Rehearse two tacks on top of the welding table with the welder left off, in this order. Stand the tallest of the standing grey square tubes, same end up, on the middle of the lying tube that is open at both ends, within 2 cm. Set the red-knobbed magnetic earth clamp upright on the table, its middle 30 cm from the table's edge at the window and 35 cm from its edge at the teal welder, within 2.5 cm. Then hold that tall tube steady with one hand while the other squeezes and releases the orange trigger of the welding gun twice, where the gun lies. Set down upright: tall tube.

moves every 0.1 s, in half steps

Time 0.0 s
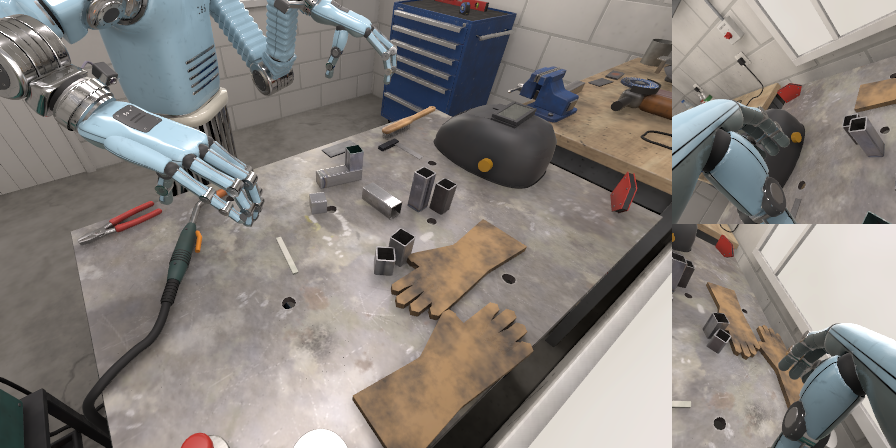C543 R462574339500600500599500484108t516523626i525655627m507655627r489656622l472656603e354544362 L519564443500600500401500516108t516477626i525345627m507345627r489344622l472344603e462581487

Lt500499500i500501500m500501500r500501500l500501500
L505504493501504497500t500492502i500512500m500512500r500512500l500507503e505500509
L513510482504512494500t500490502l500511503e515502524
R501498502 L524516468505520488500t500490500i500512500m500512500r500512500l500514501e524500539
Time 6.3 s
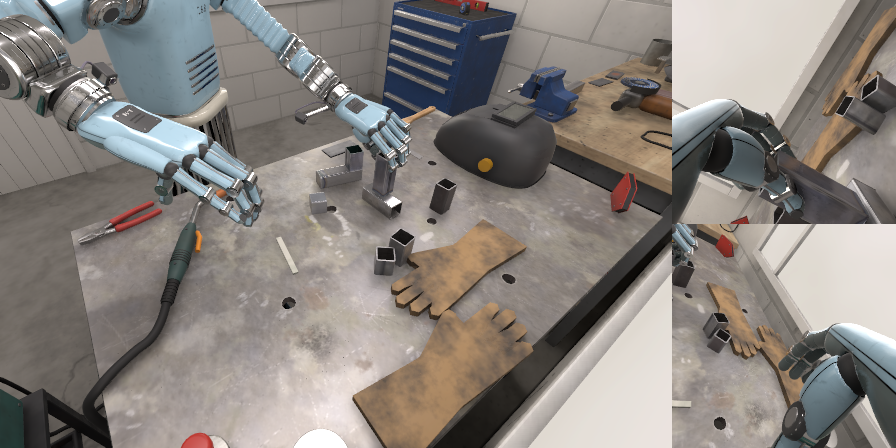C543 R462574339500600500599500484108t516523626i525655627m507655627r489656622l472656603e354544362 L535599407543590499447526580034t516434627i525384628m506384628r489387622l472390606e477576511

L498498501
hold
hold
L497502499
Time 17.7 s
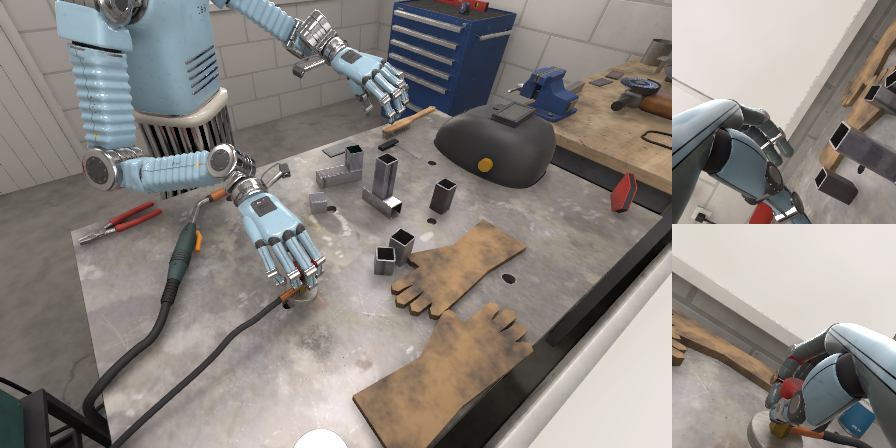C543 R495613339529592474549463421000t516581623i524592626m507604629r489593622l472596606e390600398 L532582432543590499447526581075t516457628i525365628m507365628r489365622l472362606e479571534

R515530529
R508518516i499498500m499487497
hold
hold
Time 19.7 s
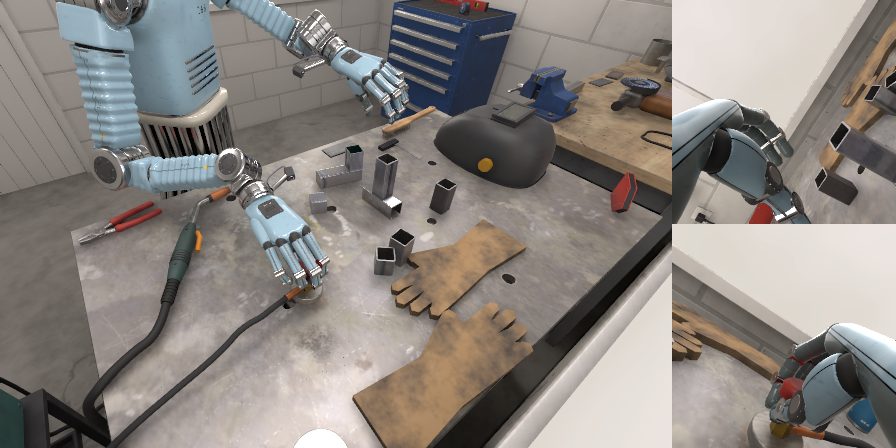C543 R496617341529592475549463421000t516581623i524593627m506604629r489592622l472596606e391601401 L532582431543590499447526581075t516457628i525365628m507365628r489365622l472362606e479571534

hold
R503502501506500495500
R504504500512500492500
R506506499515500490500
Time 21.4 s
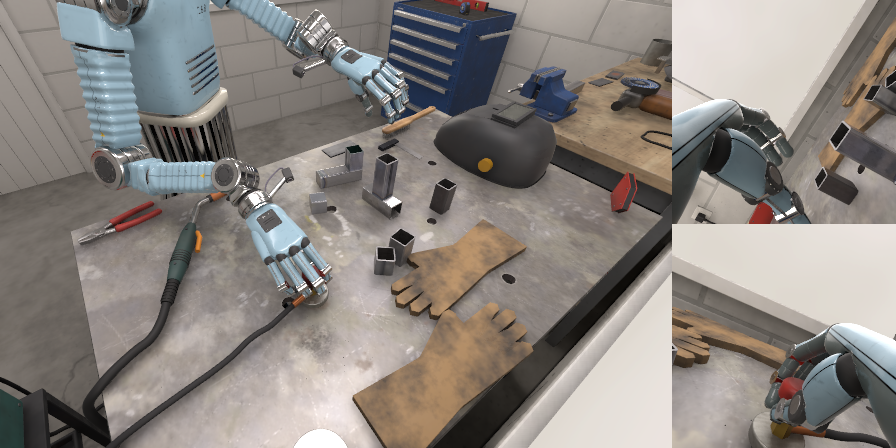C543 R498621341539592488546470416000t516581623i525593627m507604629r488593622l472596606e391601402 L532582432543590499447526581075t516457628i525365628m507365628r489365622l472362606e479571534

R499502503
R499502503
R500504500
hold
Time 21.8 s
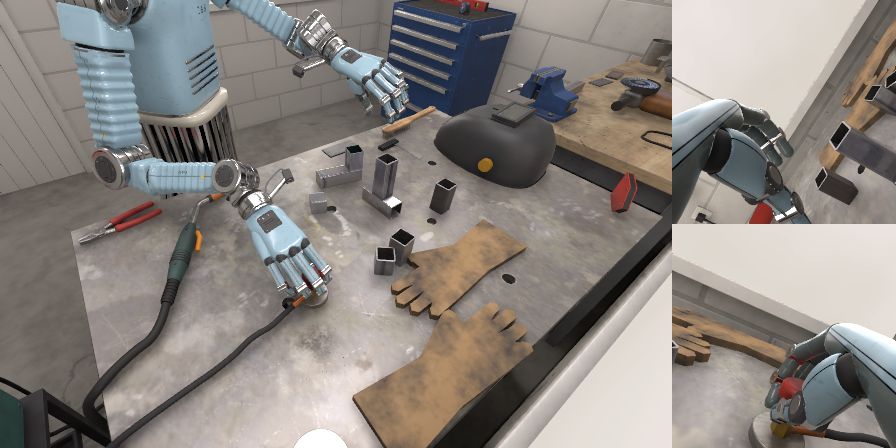C543 R498621341539591488546470416000t516582623i525593627m507604629r488593622l472596606e391601402 L532582432543590499447526581075t516457628i525365628m507365628r489365622l472362606e479571534

hold
R500498500
R500494500
R500490500t499513493i499499500r500498499
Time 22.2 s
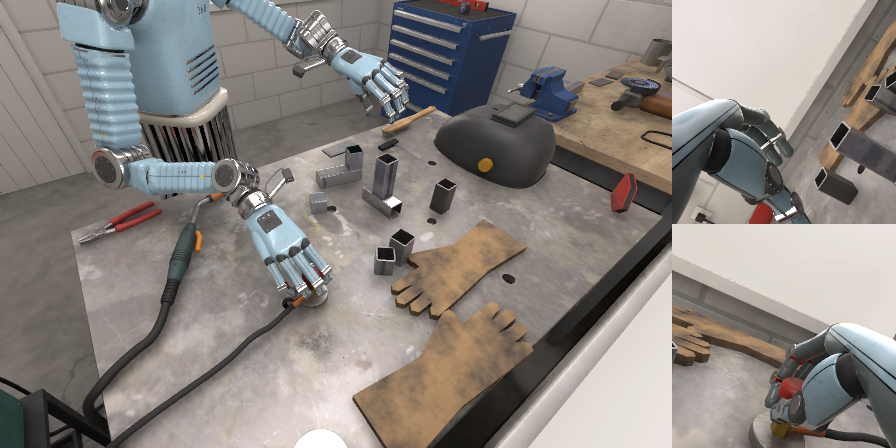C543 R498621341539592488546470416000t516582623i525593627m507604629r488593622l472596606e391601402 L532582432543590499447526581075t516457628i525365628m507365628r489365622l472362606e479571534

R501488502
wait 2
R500498500
hold
R498498501
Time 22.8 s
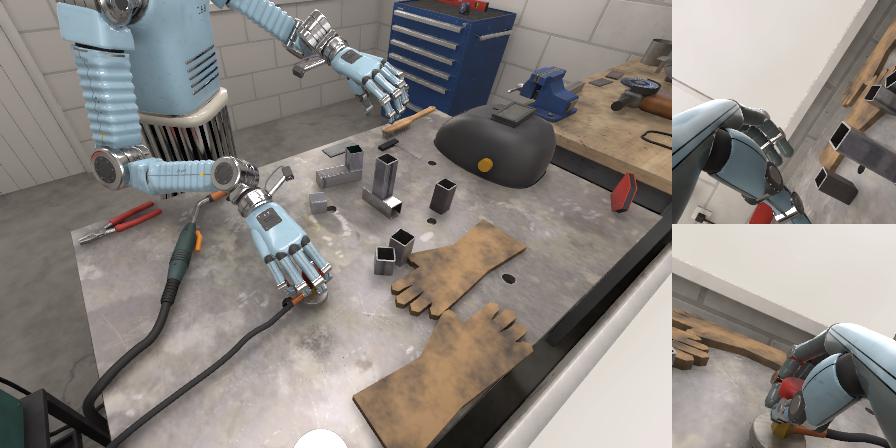C543 R499619341539592488546470416001t516582623i524594628m507604629r488593621l472596606e392601401 L532582432543590499447526581075t516457628i525365628m507365628r489365622l472362606e479571534

R496500500504500494500
R495502498505500488500
R496504500
R498504501
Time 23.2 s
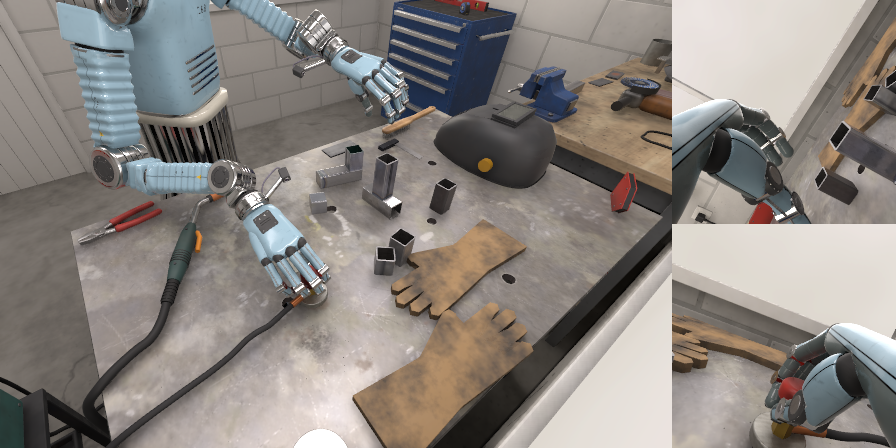C543 R498620341542590490545469416001t516582623i524594628m507604629r488593621l472596606e390601403 L532582432543590499447526581075t516457628i525365628m507365628r489365622l472362606e479571534

R500504500
R500504500
R500504500504500495500
R500504500
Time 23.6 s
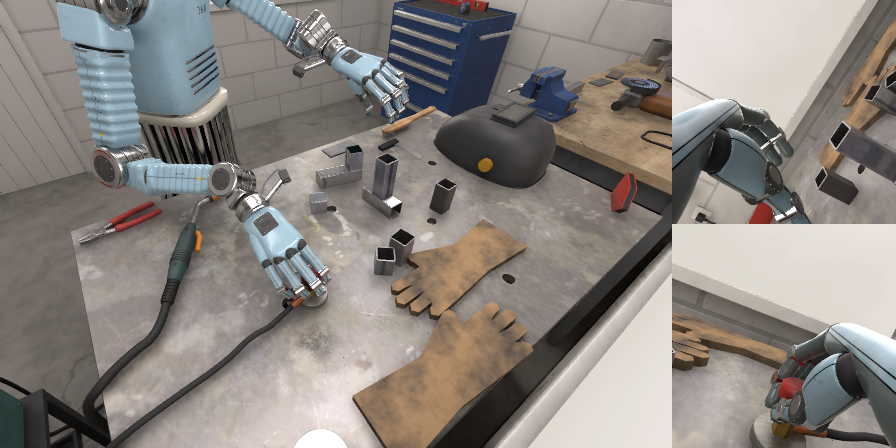C543 R498621341543590490544469416001t516582623i524594628m507604629r488593621l472596606e390601403 L532582432543590499447526581075t516457628i525365628m507365628r489365622l472362606e479571534

hold
hold
R498498501e495496491
R498494501e495496489
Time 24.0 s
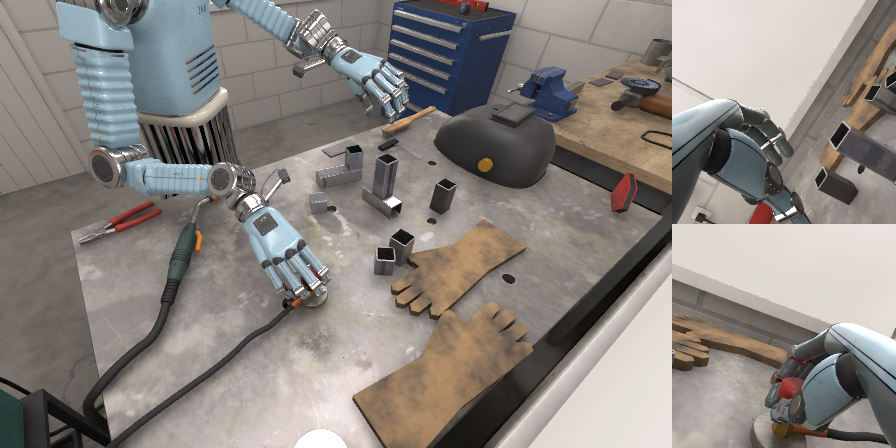C543 R498621341543590491544470416001t516582623i524594628m507604629r488593621l472596606e390601402 L532582432543590499447526581075t516457628i525365628m507365628r489365622l472362606e479571534

R500490500e499498494
R501488502e500500496
Re499500498
hold
hold
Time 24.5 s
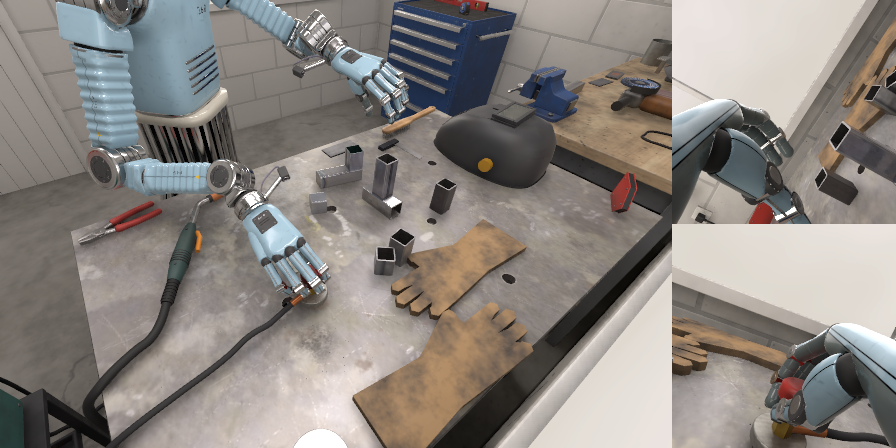C543 R498619341543590491544470416001t516582623i524594628m507604629r488593621l472596606e390601401 L532582432543590499447526581075t516457628i525365628m507365628r489365622l472362606e479571534

hold
hold
R501498502
R502496504
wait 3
R501492502
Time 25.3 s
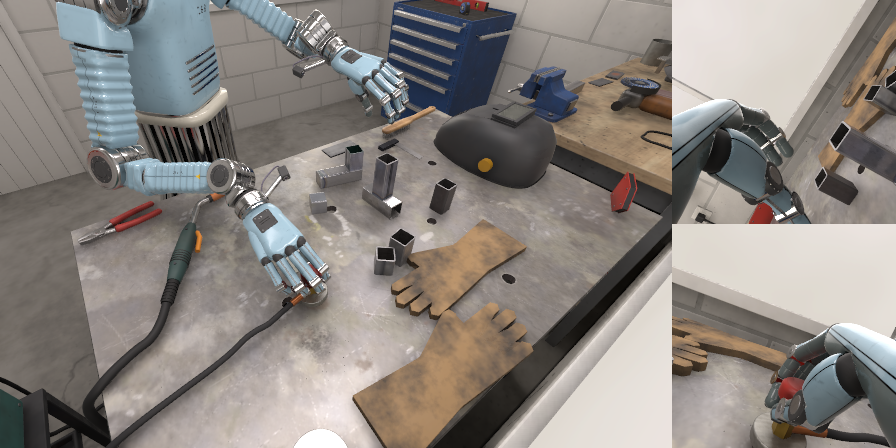C543 R498619341543590491544470416001t516582623i524594628m507604629r488593621l472596606e390601401 L532582432543590499447526581075t516457628i525365628m507365628r489365622l472362606e479571534

R501484502
R501486502t499514493i500497498m499488498r501498501
R502494504
R502506504
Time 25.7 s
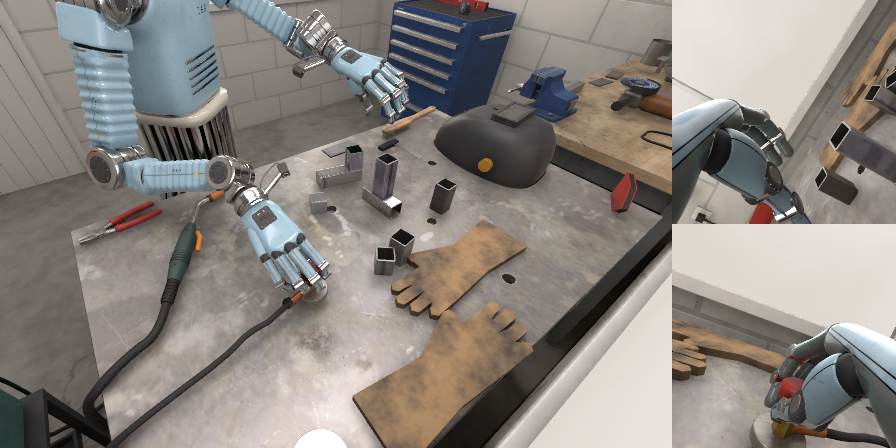C543 R498617341543590491544470415000t516582623i525594628m507604629r488594621l472596606e390601401 L532582432543590499447526581075t516457628i525365628m507365628r489365622l472362606e479571534

R502512504
R501512502
R501510502
R501506502
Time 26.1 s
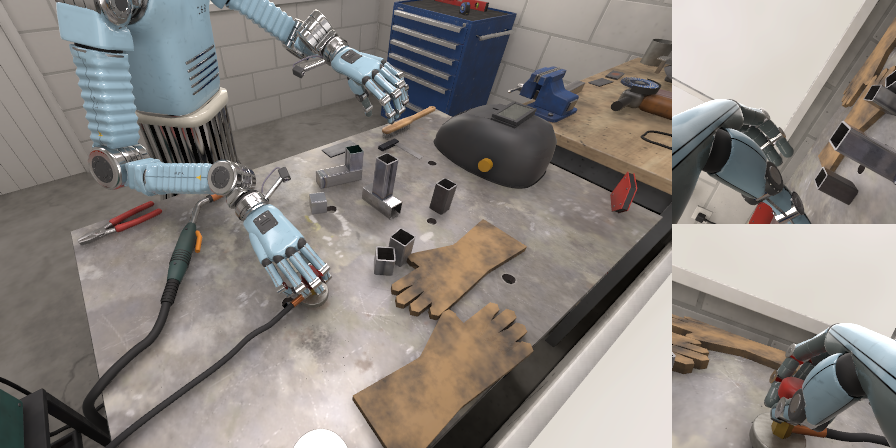C543 R498620342543590491544470416000t516582623i525594628m507604629r488594621l472596606e390601402 L532582432543590499447526581075t516457628i525365628m507365628r489365622l472362606e479571534

R501504502
hold
R501500502
R501502502
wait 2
R501500502
R501496502
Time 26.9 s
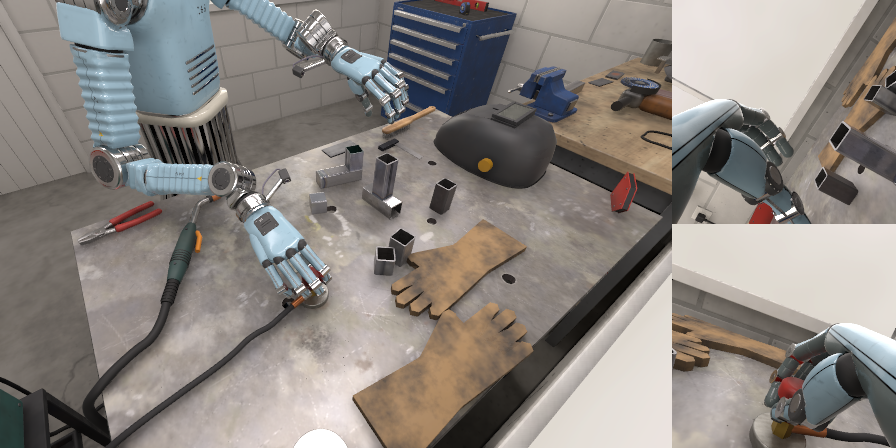C543 R498621342543590490544470416000t516583623i525594628m507605630r488594621l472596606e390601403 L532582432543590499447526581075t516457628i525365628m507365628r489365622l472362606e479571534

R501492502
R501490502
R501488502
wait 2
Re506504512
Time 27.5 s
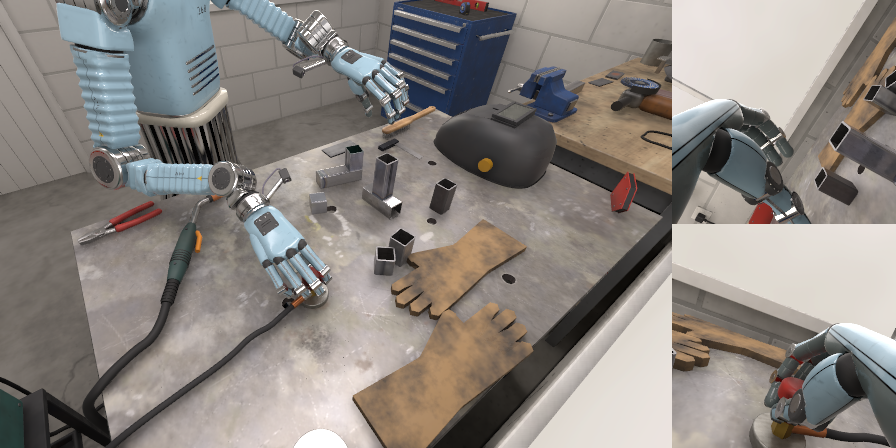C543 R498621342543590491544470415000t516582623i525594628m507604630r488594621l472596606e390601402 L532582431543590499447526581075t516457628i525365628m507365628r489365622l472362606e479571534

Re519512542
Re532516562
Re538514566
R501488502e542510564
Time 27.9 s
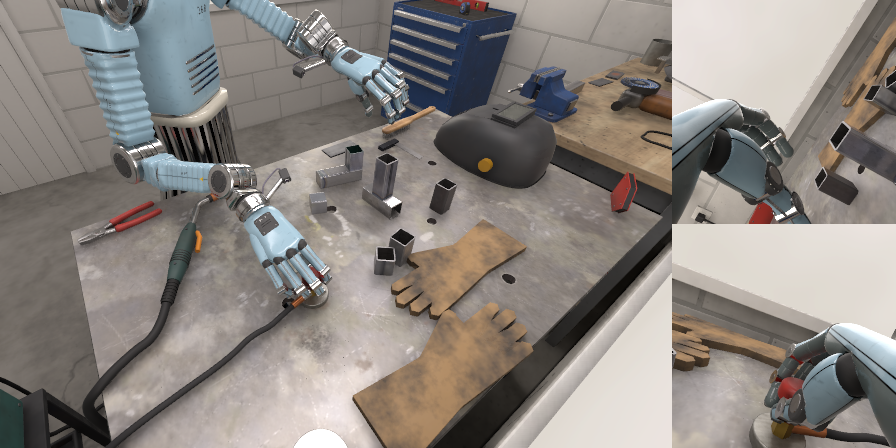C543 R498621341543590491544470415000t516582623i525594628m507604630r488594621l472596606e396604414 L532582431543590499447526581075t516457628i525365628m507365628r489365622l472362606e479571534

Re545506562
Re548502559
R501490502499500498500t499508496i500499500m500493499r500499500e538500544 Lt500501500r500502500l500502500
R502494504t500501500i500499500m500499500r500499500e515498517 Lt500496500i499503500m500502499
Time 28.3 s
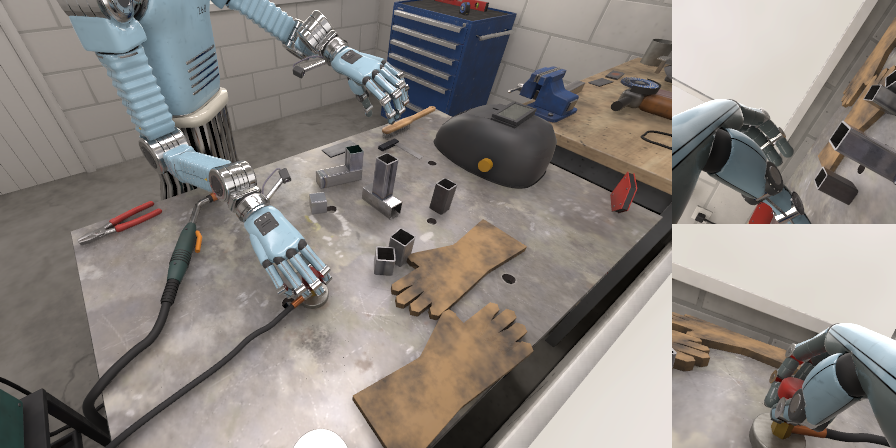C543 R498621342543590490544470416001t516582623i525594628m507604630r488593621l472596606e405605426 L532582431543590499447526581075t516457628i525365628m507365628r489365622l472363606e479571534

R501496502t500498500i500502500m500502500r500502500l500502500 Lt500500499i499500500m500500499
R499506503t500497503i500504500m500504500r500504501l500505500 Lt500494500i500504500m500502500
Rt499489503i500513499m500508499r500510501l499514500 Lt500499500i500501500
Rt500476502i499530497m499519497r500529501l500525501
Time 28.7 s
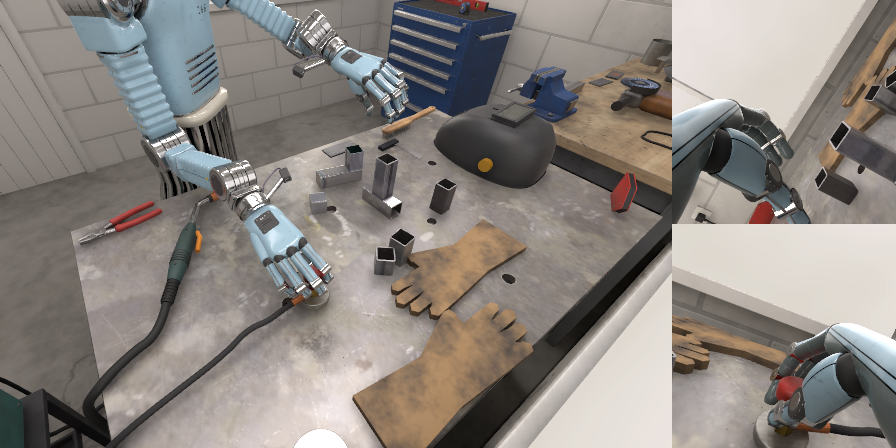C543 R498620342543590490544469416012t516577626i526601629m507610630r488598620l472602606e405605426 L532582432543590499447526581068t516453628i525369628m507367627r489366622l472364606e479571534

Rt501470501i499536497m499529496r500542500l499531503
Rt501473501i498539494m499526497r501539499l500528499 Lt500501500
Rt500483500i496528493m500520495r503529497l501516498
Rt500494498i496517495r503520497l501507498
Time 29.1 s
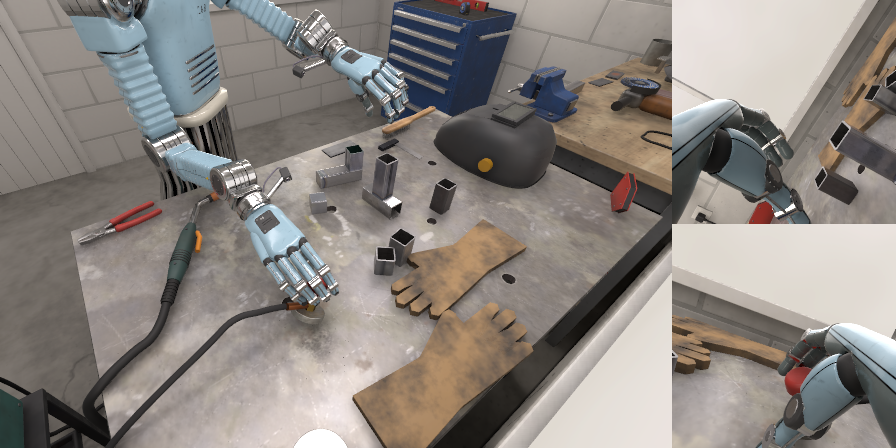C543 R499621342543590490544470416087t516542630i524648623m506643626r489643620l472637607e406605427 L532582432543590499447526581069t516454628i524368628m507368627r489366622l472364606e479571534

Rt500500498i500494503m500499500r501502501
Ri503485505m500491503r499491503
Ri503485505m500490504r498487503
Rm501494502r499492502
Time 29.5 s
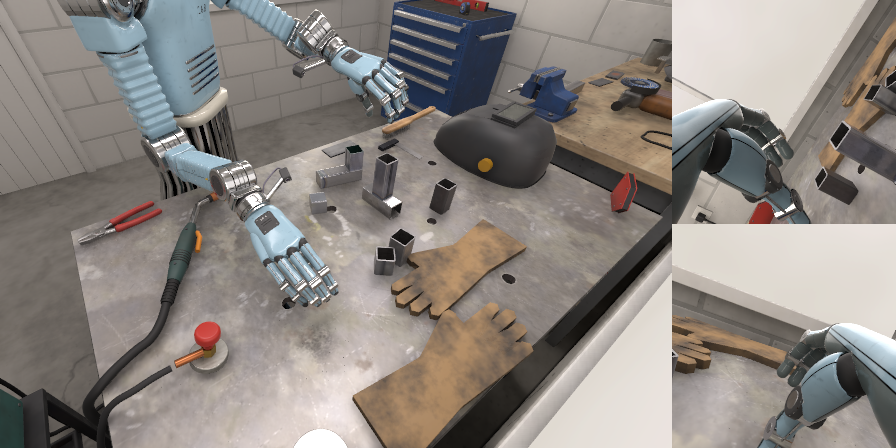C543 R499621342544590491544470416081t516542628i525639626m506639627r489640621l472639607e405605426 L532582432543590499447526581070t516454628i524368628m507368627r489366622l472364606e479571534

hold
Rm500499500
hold
hold
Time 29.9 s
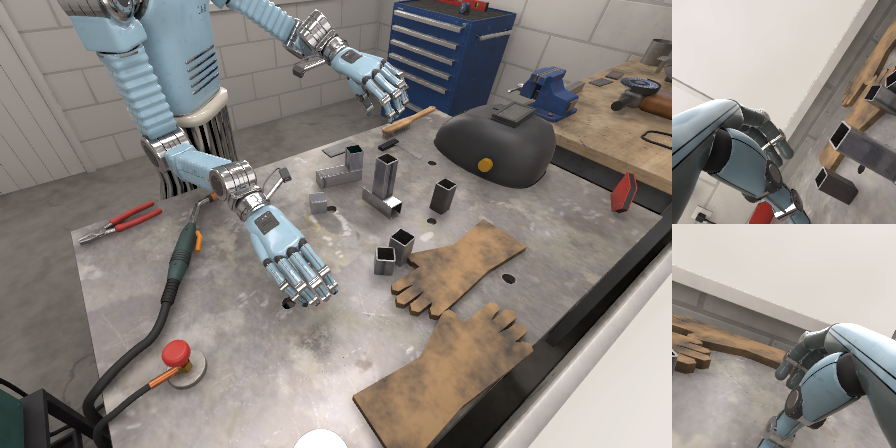C543 R498621342544590491544470416078t516542628i525637627m506636627r489637622l472639607e405605426 L532582432543590499447526581070t516454628i524368628m507368627r489366622l472364606e479571534

hold
hold
R500490500
R500468500e489502479
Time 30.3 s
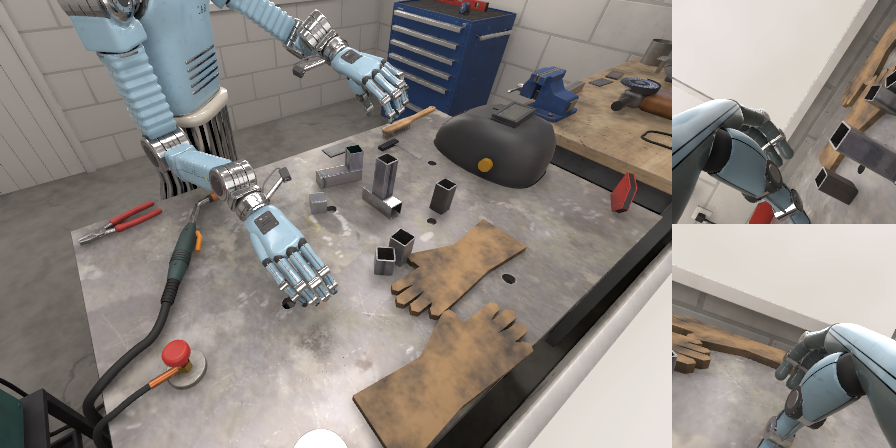C543 R498620342544590491544470416078t516542628i525637627m506636627r489637622l472639607e405605426 L532582432543590499447526581070t516454628i524368628m507368627r489366622l472364606e479571534

R498448501500498500500e480502461
R494434501e474498446
R484438504501492502500e458494436
R461460511501480506500
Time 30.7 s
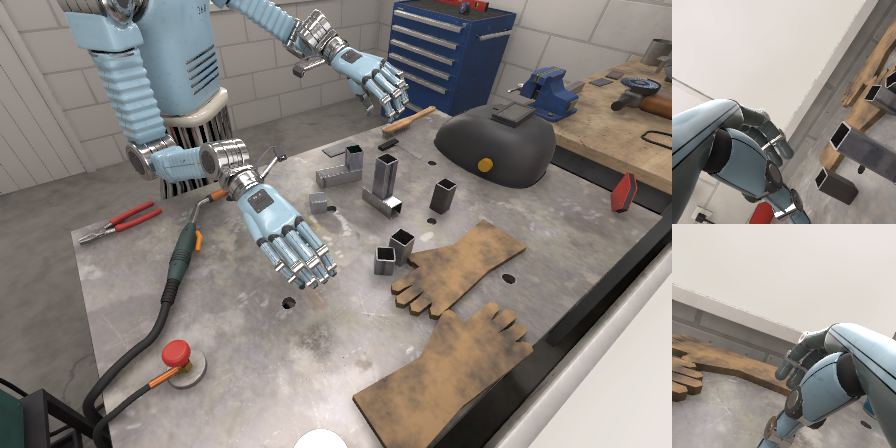C543 R497607342543590492546470417078t516542628i525637627m506636627r489637622l472639607e399604415 L532582432543590499447526581070t516454628i524368628m507368627r489366622l472364606e479571534

R445482519500470509500
R437496521500464509500
R437502521502464508500
R436502519502466508500
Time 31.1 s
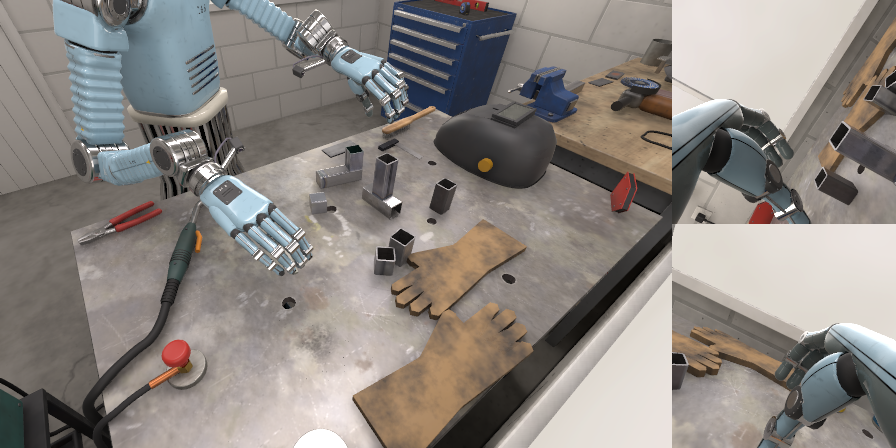C543 R484605347538593501567474431078t516542628i525637627m506636627r489637622l472639607e376599403 L532582432543590499447526581070t516454628i524368628m507368627r489366622l472364606e479571534

R434502520500466509500
R435504522500464509500
R437504521502464508500
R436502519502466508500
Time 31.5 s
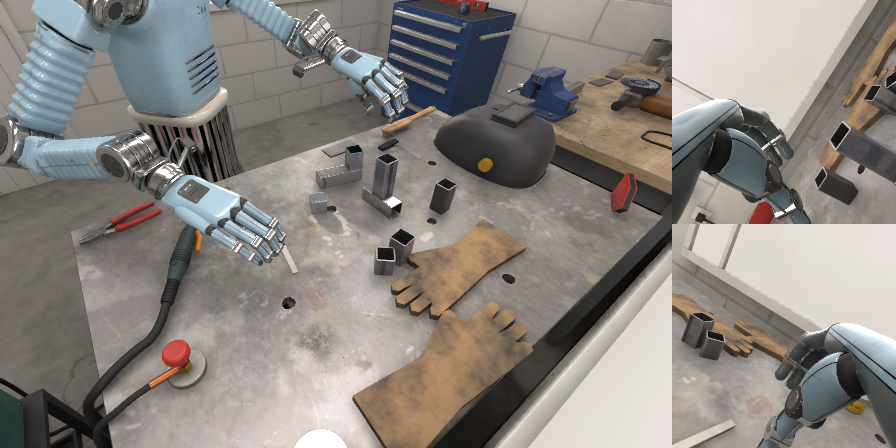C543 R470606353529595510585479451078t516542628i525637627m506636627r489637622l472639607e354582390 L532582432543590499447526581070t516454628i524368628m507368627r489366622l472364606e479571534

R436502519502466508500
R437502521502466508500
R436504519501466511500e457374450 L498500492
R437504517501468511500e470420481 L495500473
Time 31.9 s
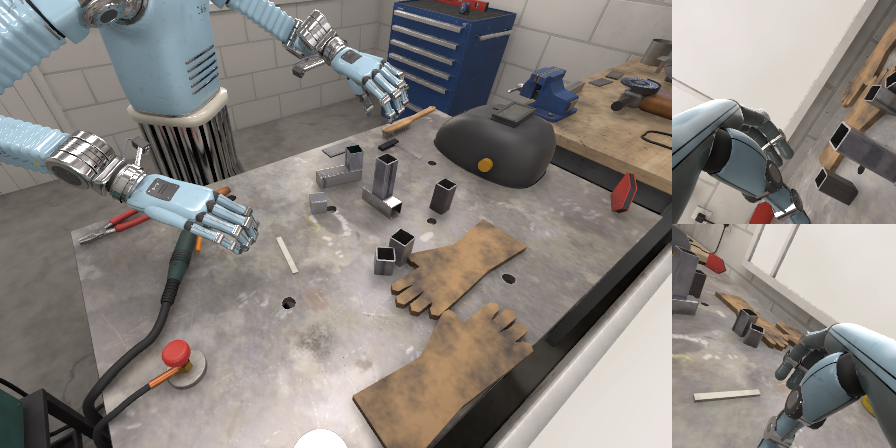C543 R455607358519597517596486475078t516542628i525637627m506636627r489637622l472639607e340555379 L532582431543590499447526581070t516454628i524368628m507368627r489366622l472364606e479571534

R437504517500468509500e477464507 L492502453
R438502520502466508500 L488502432497498499500
R435506518502468508500 L487506421496498497500
R432514512501474506500 L487514421496500497500
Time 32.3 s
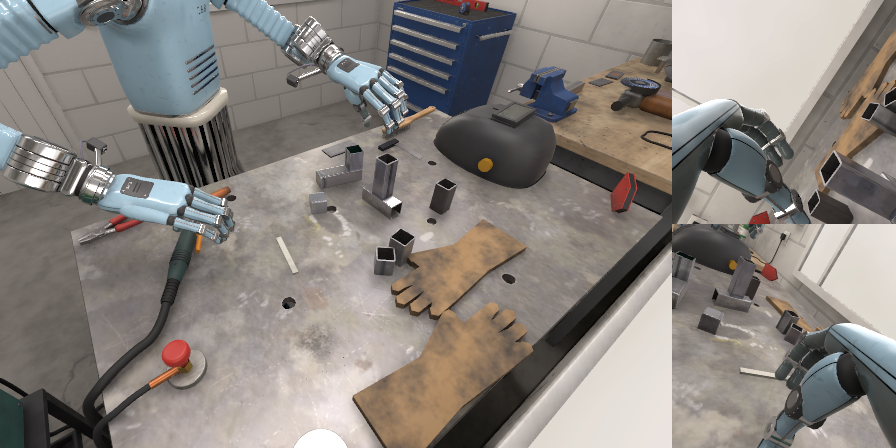C543 R441608363507598520600493499078t516542628i525637627m506636627r489637622l472639607e335551383 L530583417543590498447527580070t516454628i524368628m507368627r489366622l472364606e480573520

R437520508500482504500 L489524438
R447522502501490502500e489524535 L492530466
R465518498e494530532 L496528488499500498500
R486510498e498516514
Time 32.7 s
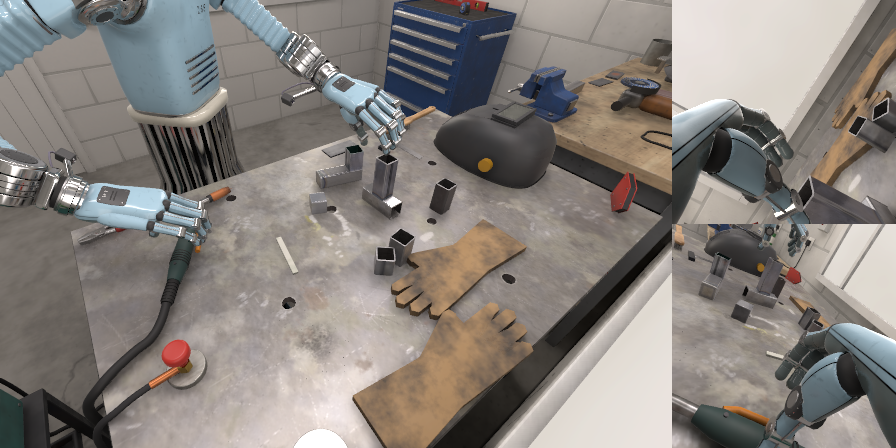C543 R429613364504598521599494508078t516542628i525637627m506636627r489637622l472639607e332555390 L528589408544590498447528580070t516454628i524368628m507368627r489366622l472364606e477576513

Re501504502
hold
hold
hold
hold
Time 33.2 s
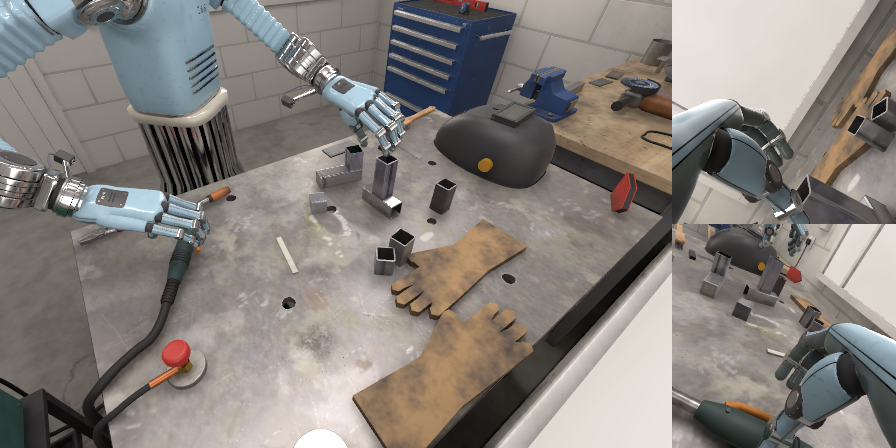C543 R429613364504598521600494508078t516542628i525637627m506636627r489637622l472639607e332556390 L528589408544590497447529580070t516454628i524368628m507368627r489366622l472364606e477576513

R497500499
R496500497 L500500500
hold
hold
hold
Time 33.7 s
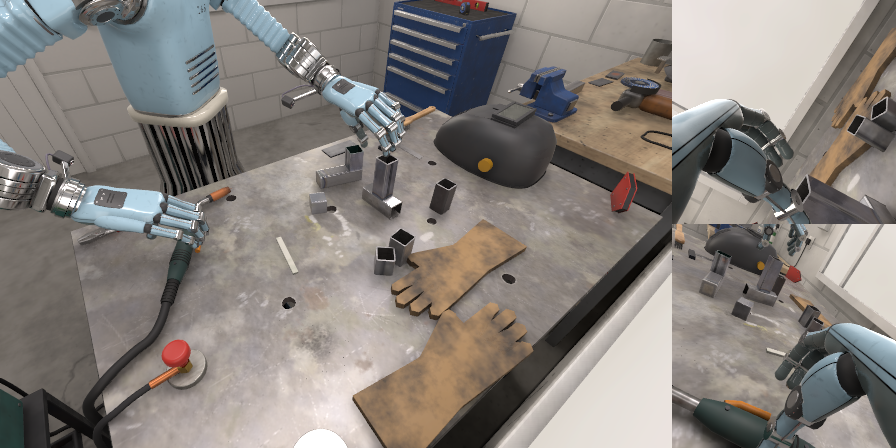C543 R429613363504598521600494508078t516542628i525637627m506636627r489637622l472639607e332556390 L528589408544590497447529580070t516454628i524368628m507368627r489366622l472364606e477576513

R505482484t500504500i500495500m500495500r500495500l500496500
R511462465
R516452447498498501500t500505500i500495500m500495500r500495500l500496499
R520450434t500505500i500495500m500495500r500495500l500496499
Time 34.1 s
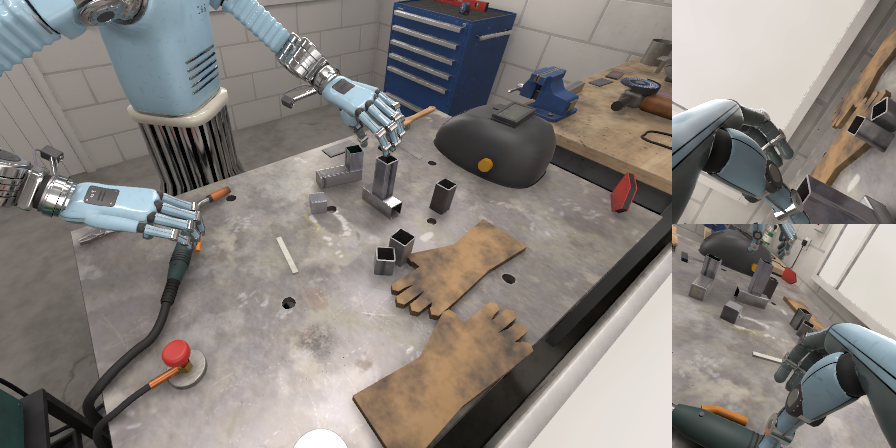C543 R431607356503598521599495509069t516546628i525632627m506631627r489632622l472635606e335554385 L528589408544590497447529580070t516454628i524368628m507368627r489366622l472364606e477576513

R524460420494500501500t500501500i500499500m501500500l500496500
R528472409489500501500t500504500i500497500m500498500r500497500
R529484402487500502500t500501500i500499500m500499500e551490442
R530490400486498503500t500504500i500497500m500498500e558488441
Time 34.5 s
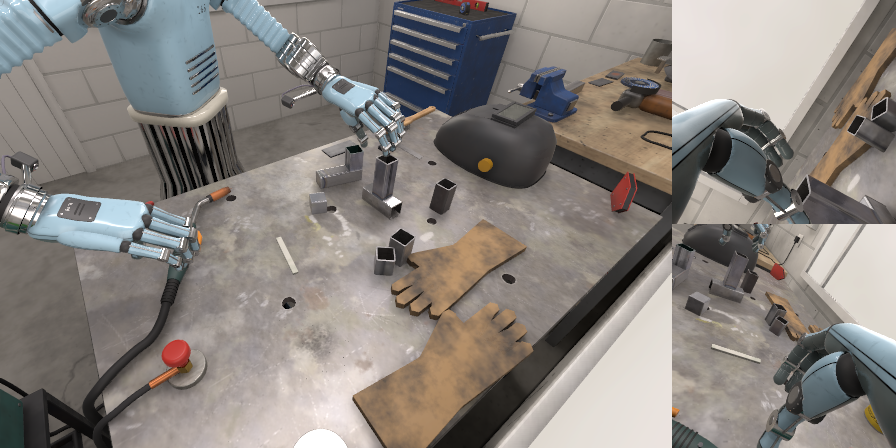C543 R436600336502599515599496510062t516550628i525628627m506629627r489628622l472631606e345551372 L528589408545590497447529580070t516454628i524368628m507368627r489366622l472364606e477576513

R530492400486498503500t500501500i500499500m500500499e564492445
R530494400486500503500m500499500e568494449
R529498402483500502500e569494456
R526504410483500502500e571496459
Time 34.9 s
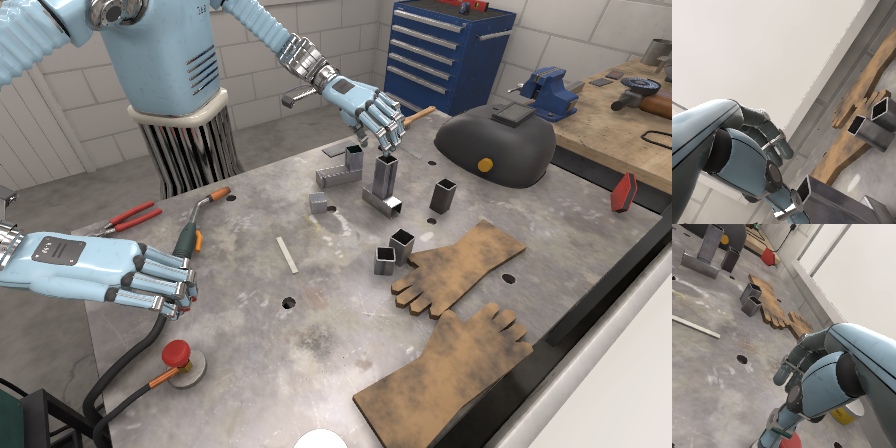C543 R443599314501600506599498511060t516551628i525627627m506628627r489628622l472631606e360550361 L528589408545589497447529580070t516454628i524368628m507368627r489366622l472364606e477576513

R519518436
R510528466494500501500
R503522487
R501508497
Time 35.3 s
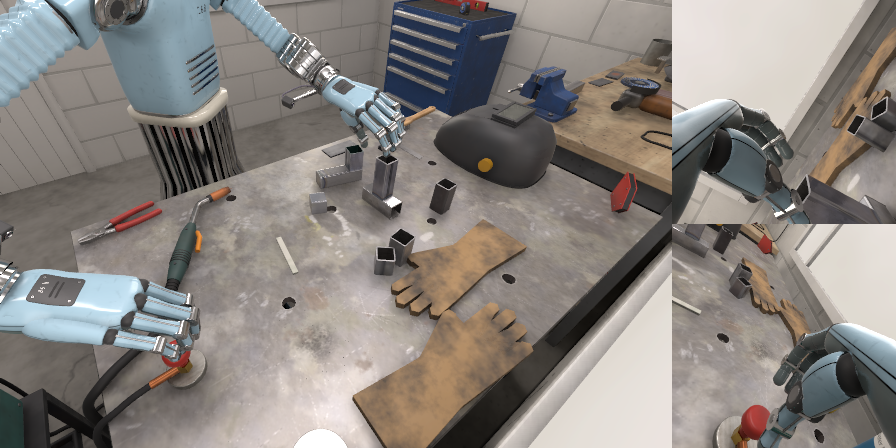C543 R446603304501600501599499512060t516551628i525627627m506627627r489628622l472631606e369552357 L528589408544590497447529580070t516454628i524368628m507368627r489366622l472364606e477576513

hold
R498500501498500501500
R501502502
R508516503
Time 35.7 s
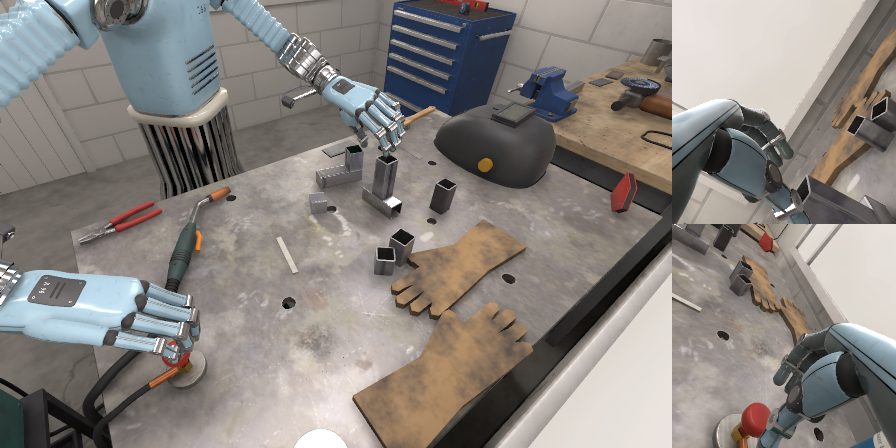C543 R446603304500600500599500512060t516551628i525627627m506627627r489628622l472631606e369552357 L528589408544590497447529580070t516454628i524368628m507368627r489366622l472364606e477576513

R517530503
R517538503
R510540502
R503536501
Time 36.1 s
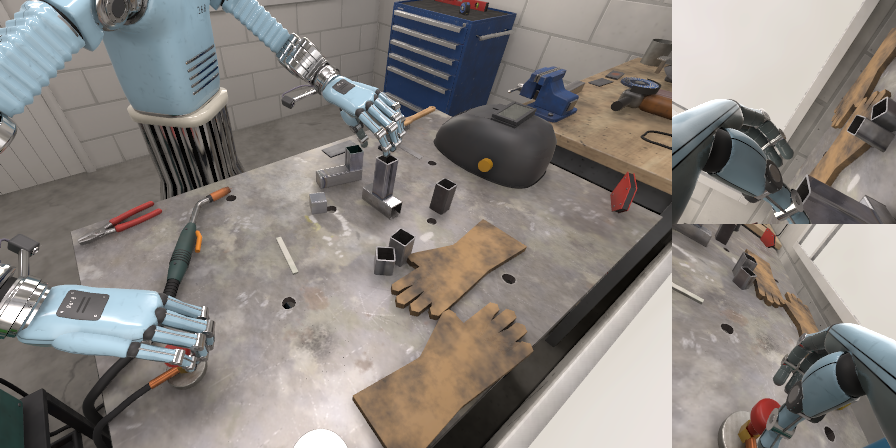C543 R449611304500600500599500512060t516551628i525627627m506627627r489628622l472631606e373556357 L528589408544590497447529580070t516454628i524368628m507368627r489366622l472364606e477576513

R501530502
R501516502
hold
R500500500
hold
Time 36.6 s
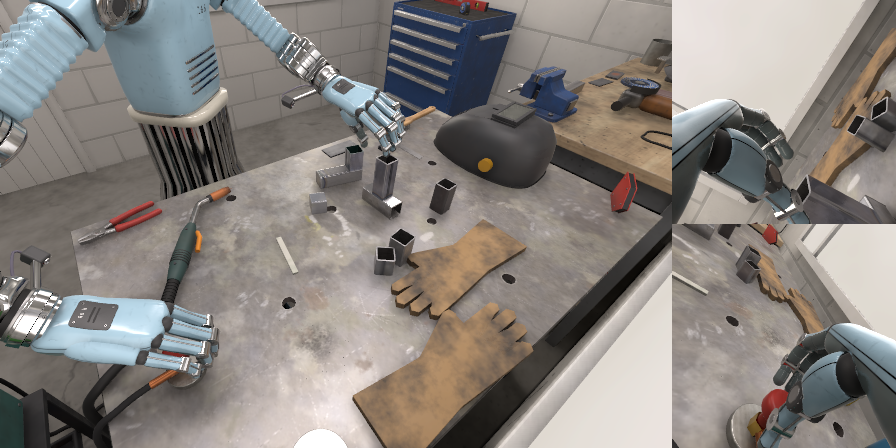C543 R449616304500600500599500512060t516551628i525627627m506627627r489628622l472631606e375558358 L528589408544590497447529580070t516454628i524368628m507368627r489366622l472364606e477576513

Rt500506500i500494500m500494500r500494500l500494500
Rt500512499i500488500m500488500r500488500l500488500
Rt500512499i500488500m500488500r500488500l500488500
Rt500511499i500488500m500488500r500488500l500488500
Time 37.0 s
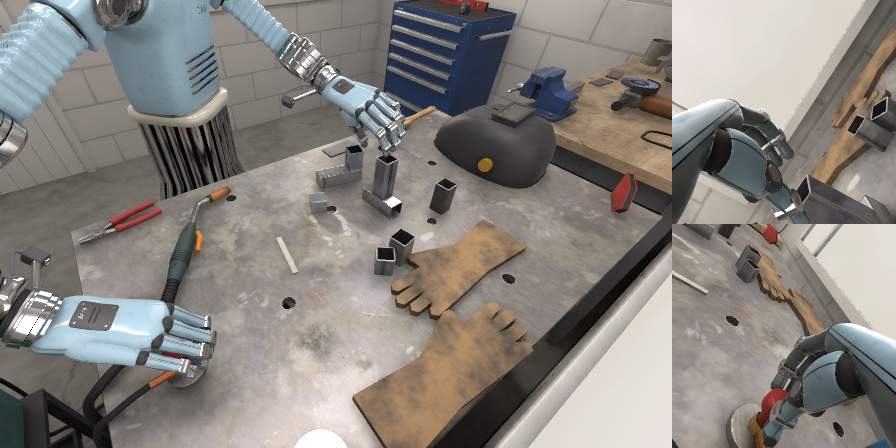C543 R449616304500600500599500512036t517563627i525615627m506615627r489616622l472619606e375558358 L528589408544590497447529580070t516454628i524368628m507368627r489366622l472364606e477576513

Rt500502500i500498500m500499500r500494500l500494500
Rt500507499i499496499m500499499r500496500l500496500
Rt500515498i499492499m500496499
Rt501519497i499488498m500493499
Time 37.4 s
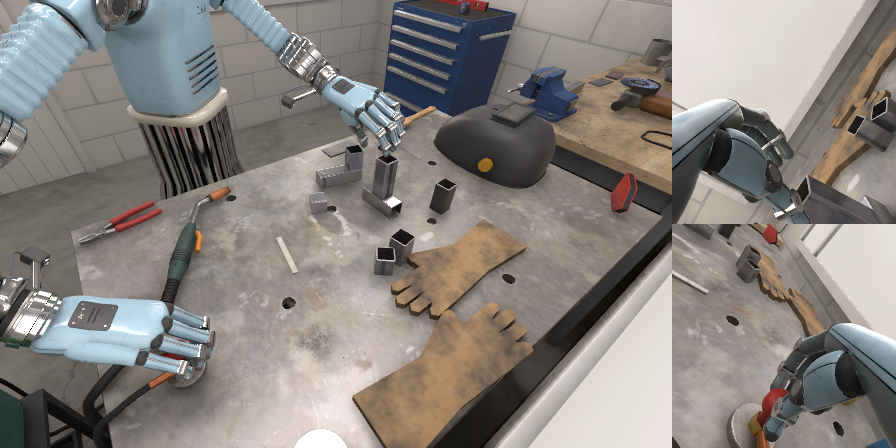C543 R449616304500600500599500512030t516567627i525613627m506614627r489611622l472613606e375558358 L528589408544590497447529580070t516454628i524368628m507368627r489366622l472364606e477576513

Ri499489498m500494499
Rt501516497i499486498m500490499r500495500l500495500
Rt501514497i499488498m500491499
R501498502t501512498i499489499
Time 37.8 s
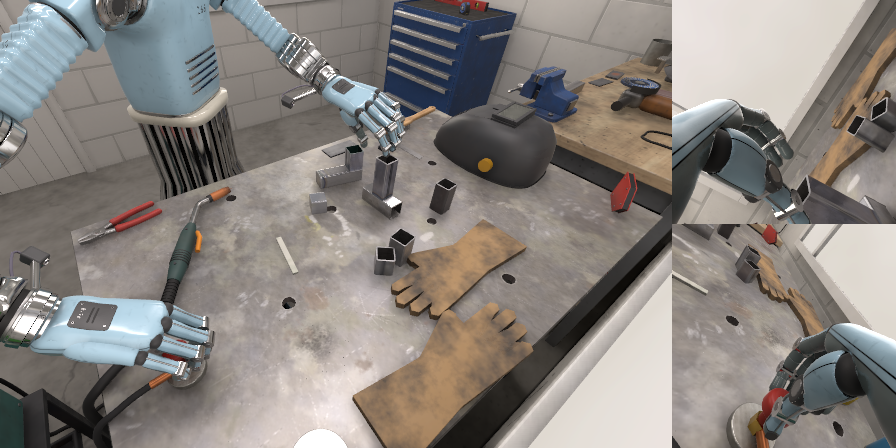C543 R449616304500600500599500511029t517567627i525612627m507614627r489606622l472608606e375558358 L528589408544590497447529580070t516454628i524368628m507368627r489366622l472364606e477576513

Rt500510498i499491499m500493499
Rt500511498i499490499
R501498502t501513497i499490498m500492498
R501494502
R501490502
R501486502
